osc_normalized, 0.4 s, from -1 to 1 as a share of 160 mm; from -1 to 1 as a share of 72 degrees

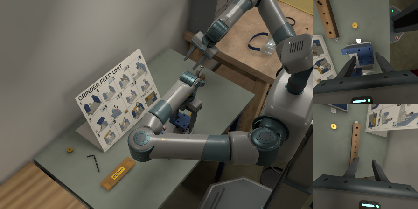R 547 -206 188, 39 3 -92, 91 -17 38, 50. L 435 88 112, -1 0 -100, -99 17 1, 77. Camera 72 1131 1487, 28 -59 -76, -88 -48 4

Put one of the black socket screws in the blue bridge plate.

[-0.001, 0.083, -0.104, -0.007, 0.100, 0.000, 0.37, 0.043, 0.141, 0.173, 0.013, -0.025, 0.009, -0.20]
